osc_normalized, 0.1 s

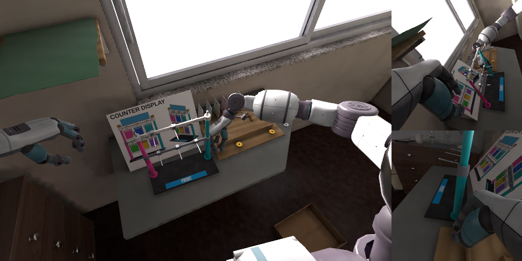R 669 93 36, -41 0 -91, 4 100 -2, 0, tips 21 44 154, 24 73 155, 9 54 87. L 508 584 418, 15 -14 -98, -69 70 -21, 24, tips 21 -35 153, 30 -80 155, 6 -80 155. Base. Camera 132 279 865, 63 -9 -77, -21 -98 -5

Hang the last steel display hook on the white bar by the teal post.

[0.001, 0.000, 0.012, 0.000, 0.000, 0.000, 1.00, 0.000, 0.000, 0.000, 0.000, 0.000, 0.000, 0.000, 0.000, 0.000, 0.000, 0.000, 0.000, 0.000, 0.000, 0.000, 0.59, 0.000, 0.000, 0.000, 0.000, 0.000, 0.000, 0.000, 0.000, 0.000, 0.000, 0.000, 0.000]
